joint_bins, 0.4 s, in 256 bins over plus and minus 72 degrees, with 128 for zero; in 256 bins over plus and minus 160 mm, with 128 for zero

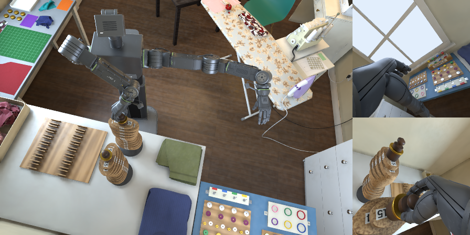R joints 147 -10 -122 100 123 -81 136, 408 44 497, 0 1 -100, 60 -80 0, 34, tips 10 14 105, 20 61 106, 4 61 105, -8 35 47, -18 35 43. L joints 142 85 -110 36 106 -73 -47, 400 757 560, 30 3 -95, -95 -9 -30, 81, tips 13 10 103, 18 -89 104, 3 -90 105, -11 -90 102, -24 -88 86. Torso joints 911. Base. Camera 896 248 1569, -42 7 -90, 0 100 8

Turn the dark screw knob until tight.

129 128 128 128 128 128 129 134 128 125 128 128 131 128 128 133 128 128 127 130 128 127 130 128 128 128 128 127 128 128 255 128 128 128 128 128 128 128 128 128 128 128 128 128 128 128 128 128 128 128
